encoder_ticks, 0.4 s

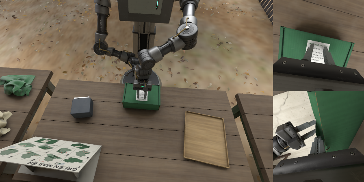R joints 30 12 -97 91 65 -30 -63, 524 22 894, 93 35 -13, -14 0 -99, 0. L joints 83 0 -107 68 -66 -15 -21, 610 26 896, 27 0 -96, 0 -100 0, 33. Torso joints 815. Base. Camera 1075 26 1690, -54 -4 -84, -9 100 1
2391,2188,948,3086,2789,1707,1328,0,2993,2046,831,2825,1298,1876,1807,33,815,0,0,2048

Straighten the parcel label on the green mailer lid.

2393,2188,950,3092,2790,1702,1323,16,2983,2046,826,2814,1310,1873,1797,33,815,0,0,2048
